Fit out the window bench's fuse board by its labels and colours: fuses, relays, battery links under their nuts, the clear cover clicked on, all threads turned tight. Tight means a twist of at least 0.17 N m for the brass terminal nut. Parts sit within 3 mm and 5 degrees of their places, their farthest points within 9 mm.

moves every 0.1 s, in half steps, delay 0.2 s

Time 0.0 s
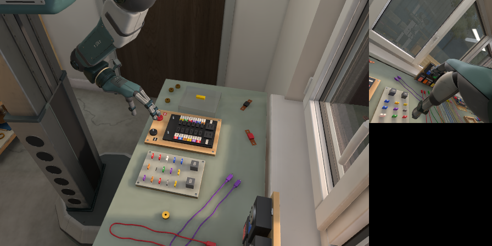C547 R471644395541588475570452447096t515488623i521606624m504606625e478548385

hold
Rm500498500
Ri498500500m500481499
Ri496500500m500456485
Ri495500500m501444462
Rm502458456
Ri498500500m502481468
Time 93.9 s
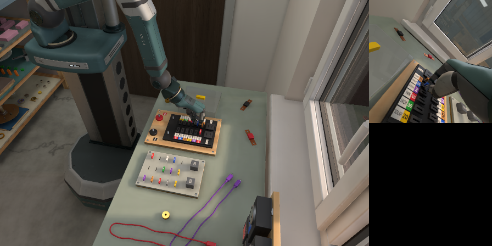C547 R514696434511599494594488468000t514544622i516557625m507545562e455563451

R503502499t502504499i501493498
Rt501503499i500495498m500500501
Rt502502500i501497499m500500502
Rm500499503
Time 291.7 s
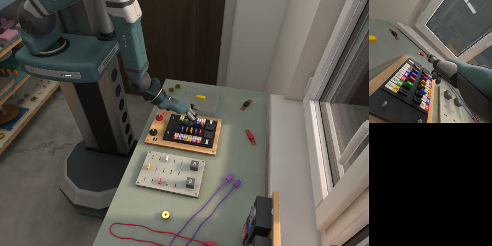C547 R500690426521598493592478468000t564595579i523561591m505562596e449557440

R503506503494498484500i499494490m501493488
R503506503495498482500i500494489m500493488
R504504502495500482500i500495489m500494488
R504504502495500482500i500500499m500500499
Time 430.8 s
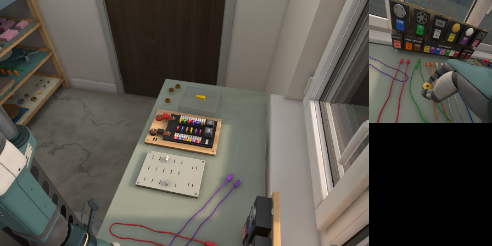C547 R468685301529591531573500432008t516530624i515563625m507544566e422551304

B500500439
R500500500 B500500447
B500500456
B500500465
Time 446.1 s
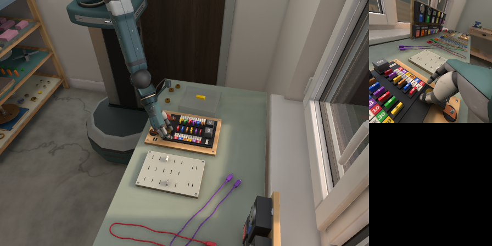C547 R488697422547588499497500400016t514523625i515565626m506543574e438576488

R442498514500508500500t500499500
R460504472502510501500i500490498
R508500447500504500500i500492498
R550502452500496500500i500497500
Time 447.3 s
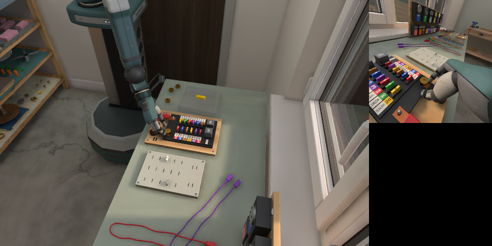C547 R480697427547588497495500400013t516528624i515569626m506543574e437572489

R555500480500494500500i499500500
R527498514498494499500t505510499i500501500
R494500528498498499500t504512499i500501500
R476498520500502500500
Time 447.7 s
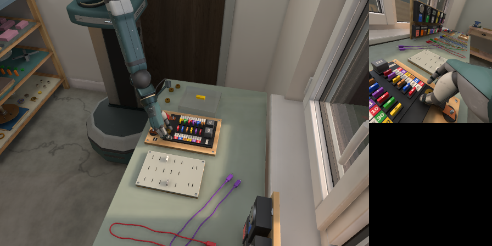C547 R488697421547588499497500400018t514521625i515566625m506543574e438576488

R480500506t500501500
R491500500500502500500t499499500
R497500501t499499500
Rt499499500
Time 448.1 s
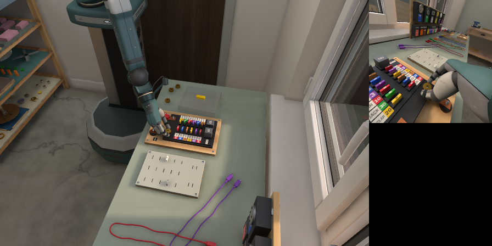C547 R484697424547588498496500400011t516528624i515566625m506543574e438574489

hold
R511500496500498500500
R526500490500496500500
R529502499500496500500
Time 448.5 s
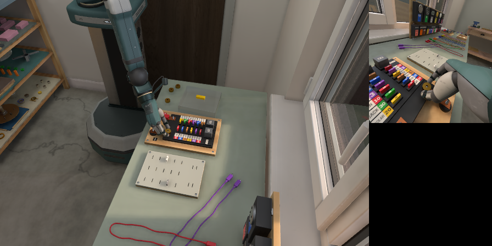C547 R484697424547588498496500400012t515527624i515566625m506543574e438574489

R516500518500496500500
R484500532500500500500
R448500534500504500500
R441500509500508500500
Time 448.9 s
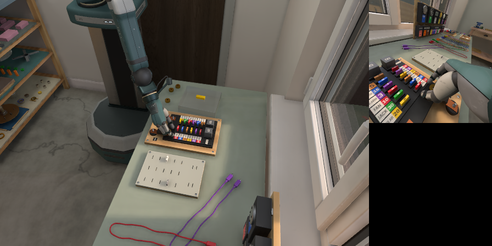C547 R488697426547588500499500400013t515527624i515566625m506543574e440575489

R460502472500510500500i500490498
R505500448500504500500i500491499
R550502452502496501500i500497500
R557498484500492500500
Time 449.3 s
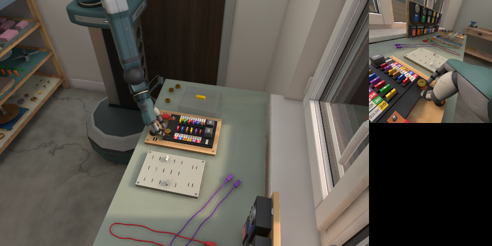C547 R480697424547588497494500400014t515527624i516567625m506543574e436573488

R534496526498492499500t504510499i500501500
R491498551t503510499
R448498549500504500500t501503500
R442500514500508500500
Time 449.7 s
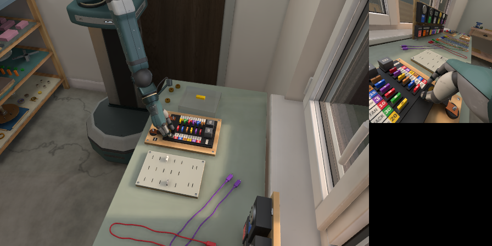C547 R488697425547588499499500400013t515527624i515566625m506543574e439576489

R462504472502510501500t500499500i500490498
R508500447500504500500t500499500i500492499
R550500452500496500500i500497500
R557500485500492500500i499500500
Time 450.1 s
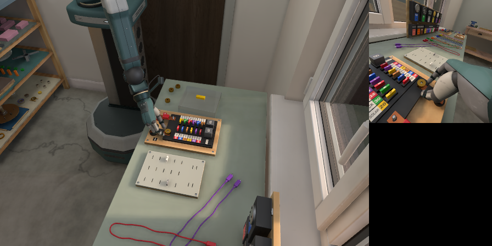C547 R480697424547588497493500400013t515527625i515567625m506543574e436573488

R536498527498492499500t504510499i500501500
R491500551t503510498
R446498548500504500500t501503499
R442498514500508500500t500499500
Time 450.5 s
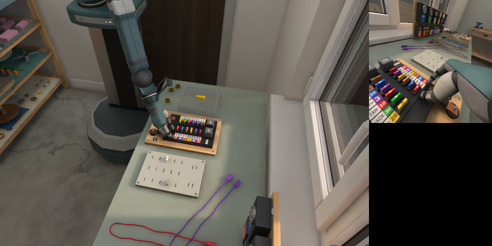C547 R488698425547588499499500400013t515527625i515566625m506543574e439575489

R462504472502510501500i500489499
R508500447500504500500i500492499
R550500450500496500500i500497499
R559500484500492500500i499500500
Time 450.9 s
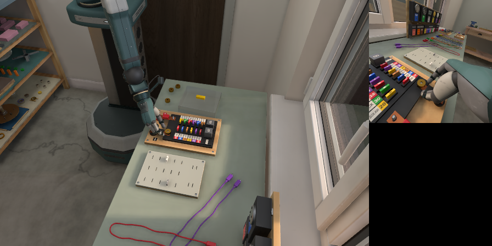C547 R480697424547588497493500400013t515527624i515567626m506543574e436572488

R535498529498492499500t504510499i500501500
R490500552t503511499
R446498548500504500500t501503500
R442498514501508498500
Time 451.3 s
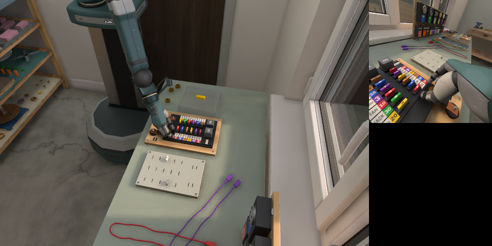C547 R488698425547588499499500400013t515526624i515566625m506543574e439576489

R462504472502510501500
R508500447500504500500i500492499
R550502450500496500500i500497500
R555500480500494500500t499503499i500499500
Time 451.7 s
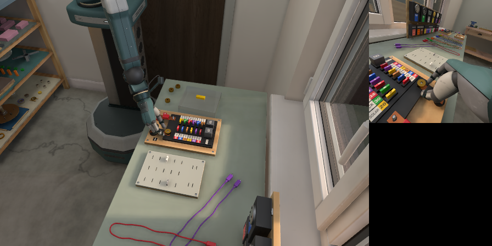C547 R480697424547588497493500400013t516527625i516567625m506543574e436573488

R525496513500494500500t504510499i500501500
R492498527500498500500t502511498
R476498520498502499500
R480500506t500501500
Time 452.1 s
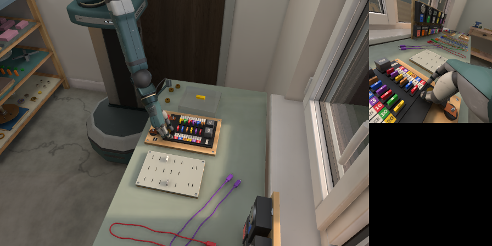C547 R487697423547588499497500400013t515526625i516566625m506543574e439576489

Rt500498500
hold
Rt499499500
hold
R510500498
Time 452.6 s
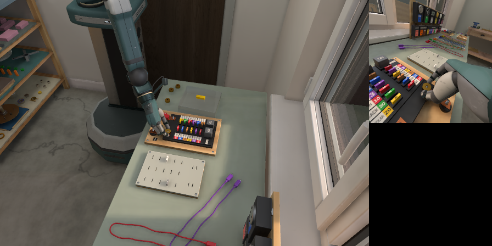C547 R484697424547588498496499400012t515527624i516566625m506543574e438574489

R526500492502498501500
R529502499502496501500
R516502518500496500500
R486500533500500500500
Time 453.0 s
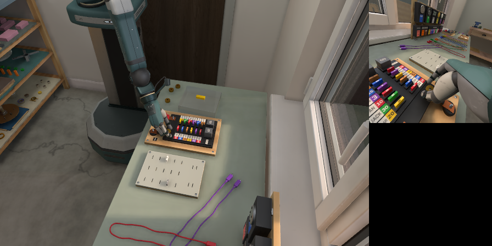C547 R488697423547588499497500400013t515527624i516566625m506543574e438575489

R448498534500506500500
R441500509500508500500
R457502473502508501500i499489498
R505498448i500490498
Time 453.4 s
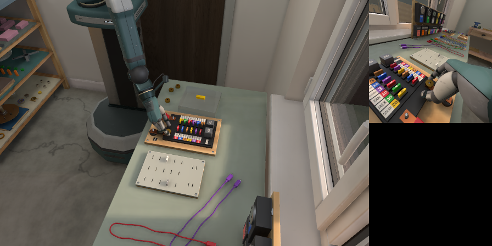C547 R483697428547588498496500400018t515527624i515577627m506543574e438573490

R550502450500498500500i500496499
R557500484500492500500t500503500i500500501
R534496528498492499500t505509500i500501501
R490498552t504510499i500501500
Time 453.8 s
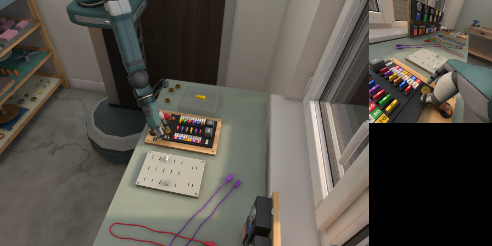C547 R486698421547588499496501400021t511518625i515565625m506543574e437576488

R446498548500504500500t501503500
R442500514500508500500
R462504472502508501500t499499500i499489499
R508500447i500491499
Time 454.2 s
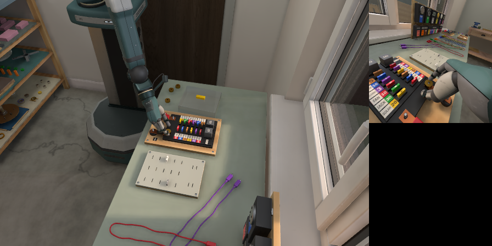C547 R481697428547588498495500400014t516528625i515572626m506543574e437572489

R550502450500498500500i500496500
R557500484500492500500i500500499
R534496528498492499500t504509499i500501500
R491498551t503510498i500502500
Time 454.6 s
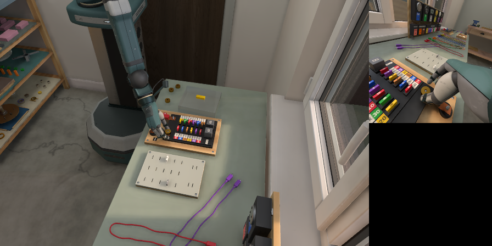C547 R486698421547588499496501400021t512518625i515565625m506543574e437576488

R448498549500504500500t501503499
R442500514500508500500t501500500
R462504472502508501500t500498501i500489499
R508500447i500491499
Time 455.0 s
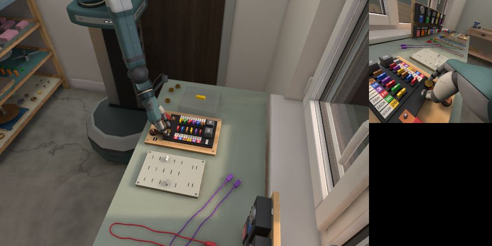C547 R482697428547588498496500400016t515529624i515576627m506544574e438572490

R550500452500496500500i500496499
R557500485500492500500i500500499
R534498528498492499500t504510499i500502500
R491500551t502510498
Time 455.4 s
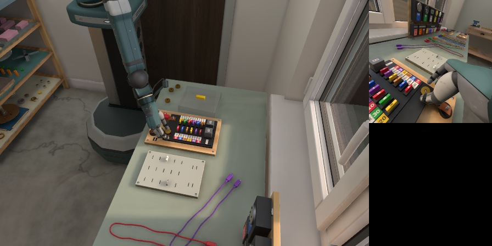C547 R486697421547588499496501400021t512518626i515564625m506543574e437575488

R449498547500504500500t501503499
R442498514501508498500
R462504472502510501500t500498501i500489499
R507500449500504500500i500492499
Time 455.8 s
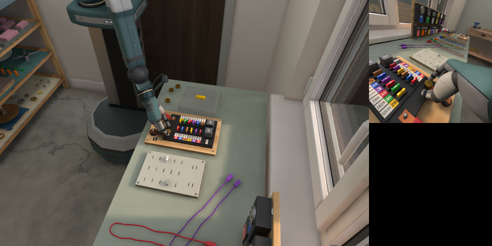C547 R481697428547588498495500400014t516529624i515572626m506543574e437572489

R550502452500496500500i500497499
R557500484500492500500t499503499
R536496527498492499500i500501500
R491498551500496500500t503510498
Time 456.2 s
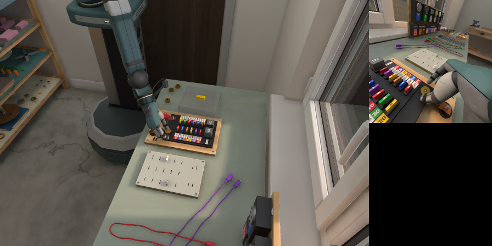C547 R486698421547588499496501400022t511517626i515565625m506543574e437576488

R446498548500504500500t501503500
R442500514500508500500t501500500
R459506473502508501500i499491499
R508502447t500499500i500492499
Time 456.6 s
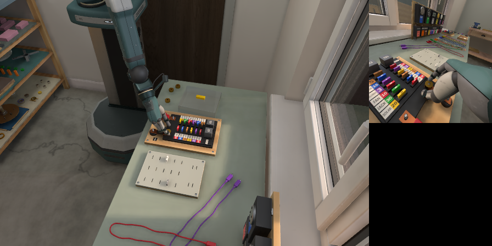C547 R482697428547588498496500400016t515529624i516576627m506543574e438572490

R550502452502498501500
R554500476500494500500i500499500
R528496501498496499500t504510499i500501500
R499498517t503512499
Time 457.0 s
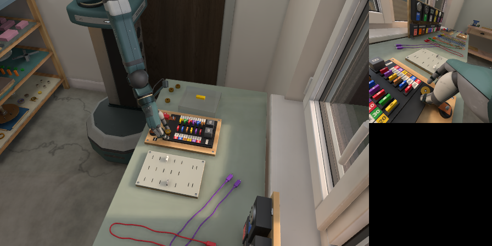C547 R487698420547588499496501400021t513518625i515565625m506543574e438576488

R485500524t501507499
R488504519t500505499
Rt499503499
R502502501t499501500
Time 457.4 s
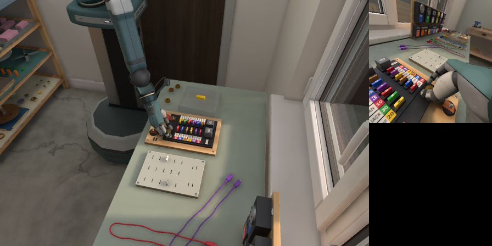C547 R486698424547588499497500400011t517529624i515566625m506543574e438575489

R502502501
R502502505t499500500
R501502513500498500500t499498500
R498500525t499497500
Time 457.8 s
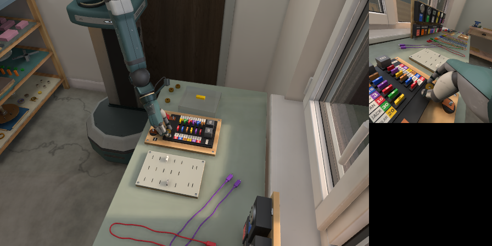C547 R486698425547588499497501400009t516530624i515566625m506543574e439575489

R492502538500498500500
R487506549
R482508556502496501500i500488498
R480510550i500478497
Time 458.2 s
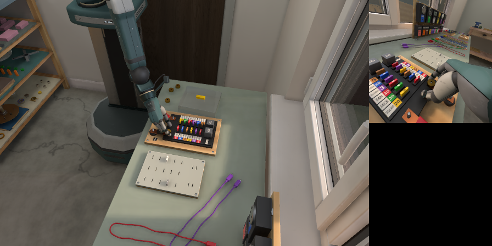C547 R486698429548588499498500400019t515528624i515580627m506544574e439573490

R479508537504500502500i500466497
Ri500455496
R480508520i500447494
Ri501441491
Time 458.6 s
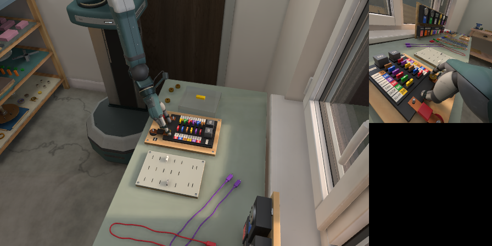C547 R485698434548588499500499400029t515527624i518600625m506544574e440572491

Ri502437488
Ri503436487
Ri503437487
Ri498472490
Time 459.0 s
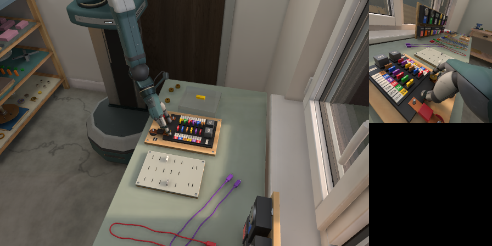C547 R486698434548588499500498400026t515527624i522594626m506544574e440572491

Rt498495501i497517507
R492504499t498495501i496523509
R487500494500502500500t498494501i497521508
R483498495500504500500t498494501i498511503
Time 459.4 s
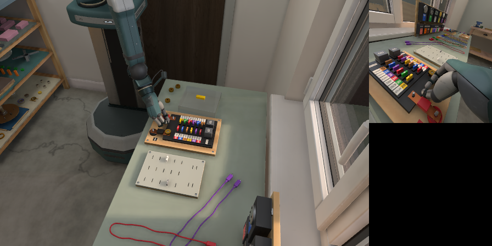C547 R483699437547588500499500400001t516530624i518550620m506544574e440571491

R485498500t499497501
R491498505t500501500
R496500505
Rt500501500
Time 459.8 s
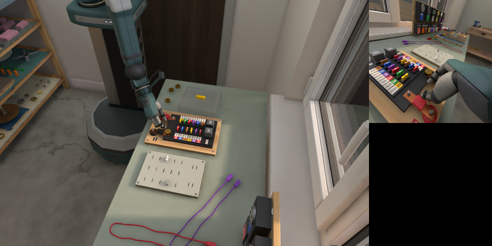C547 R480699436547588499498501400014t515526625i515565625m506544574e438571490

hold
hold
R506484492
R511470481
R508464466500502500500
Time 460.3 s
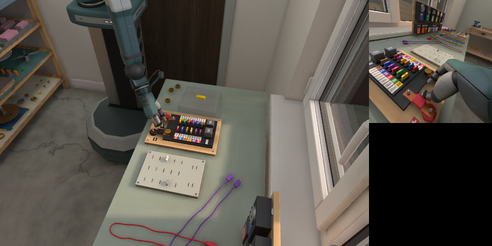C547 R480699437547588499498501400012t515527625i515565625m506544574e438571490

R503466453500504500500
R502484451500504500500
R504502456
R512512473
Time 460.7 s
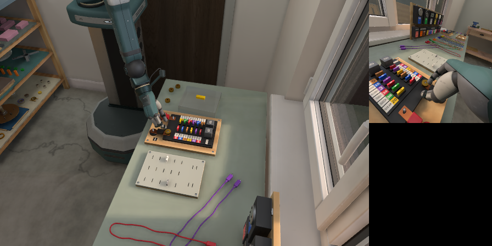C547 R482692429547588498496501400012t515527625i515565625m506544574e437567491

R517510486
R512504497
hold
hold
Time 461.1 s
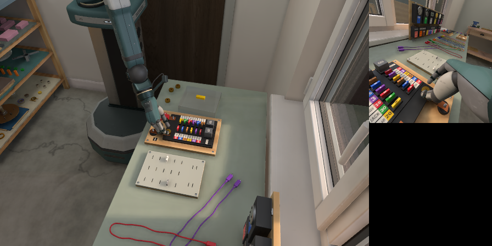C547 R484694424547588499495501400012t515527625i515565625m506544574e437571489

hold
R497506503
R496514505
R498516504
R502516501
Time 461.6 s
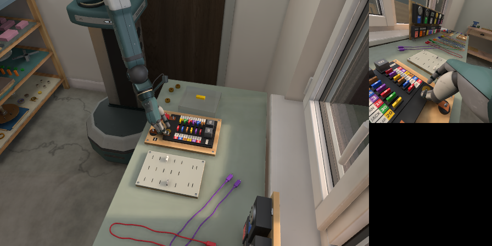C547 R484695424547588498495501400012t515527625i515565625m506544574e437571489

R518510495500498500500
R530504491500496500500
R524500506500494500500
R504500526
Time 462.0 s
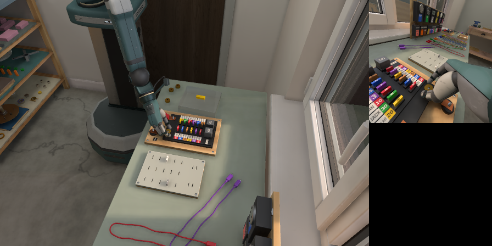C547 R487697423547588499497501400012t515527625i515565625m506544574e438574489

R465498535500502500500
R438500527500508500500
R447502492502508501500
R479502458500506500500i500488499
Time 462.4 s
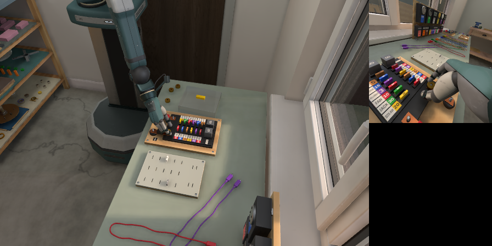C547 R485697428547588498497500400017t515527625i515575626m506544574e439573490

R529500445500500500500i500493499
R558502462500494500500i500498500
R547498507500492500500t502506499i500501500
R516498544500494500500t505512498
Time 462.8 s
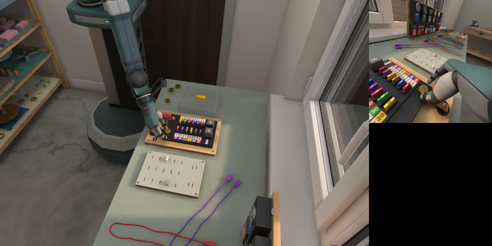C547 R484698421547588498495501400020t511519625i515565625m506543574e437575488

R469498552500500500500t502506499
R439498534498506499500t500501500
R449502493500510500500i500495499
R479502458i500488498
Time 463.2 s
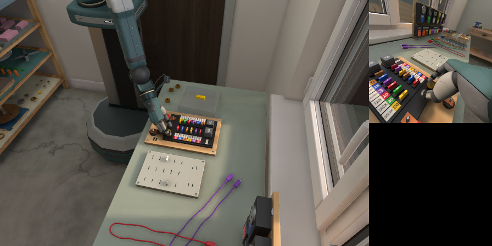C547 R485697427547588498497500400016t516529624i515575627m506543574e439573490

R530500447502500501500t500499500i500494499
R558502462500494500500i500498500
R542500488t502505499i500501500
R511498509498498499500t505512499
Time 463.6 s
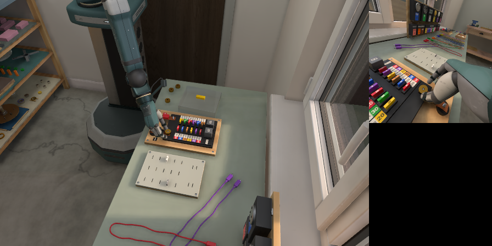C547 R484697421547588499495501400020t512519625i515565625m506543574e437574488

R490500524t502510499i500501500
R486500522t501507499
R493504512
R498504504t499502499
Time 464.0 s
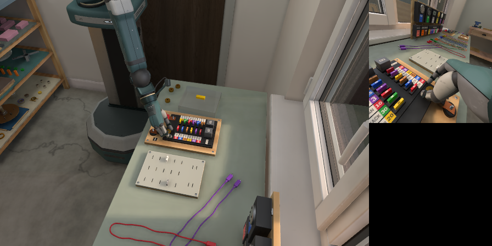C547 R486697423547588499497500400011t516529624i515566625m506543574e439575489

hold
R501500503t499500500
R500502509t499499500
R498502519500498500500t499498500
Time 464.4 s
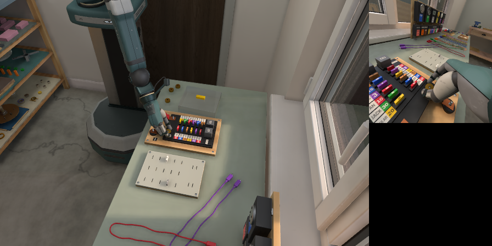C547 R486698424547588499497500400009t516531623i515566625m506543574e438575489

R494502533t499497501
R490504544500498500500
R486508553502496501500i500491499
R484510556t500499500i500482498
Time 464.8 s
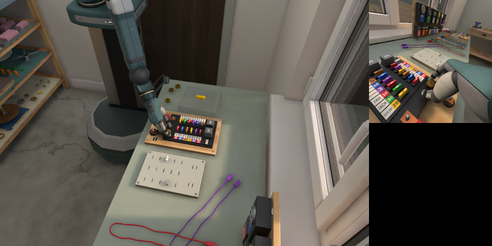C547 R485698428548588499498500400017t515528624i515578627m506544574e439574489

R483510543i500471498
R483508530i501458497
Ri502450495
Ri503443492
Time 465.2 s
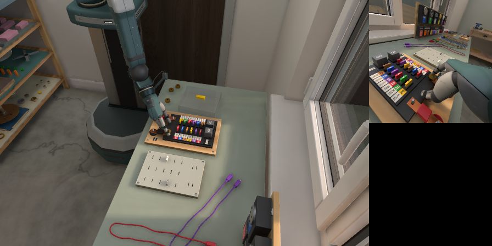C547 R485698434548588499500499400029t515527624i516599625m506544574e440572491

Ri504438489
Ri505436487
Ri506437487
hold
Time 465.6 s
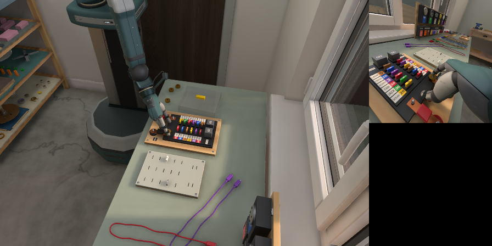C547 R485698433548588499500498400029t515527624i512598624m506544574e440572491

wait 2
R473508527
R467506529504504502500
R465506526
R472506523
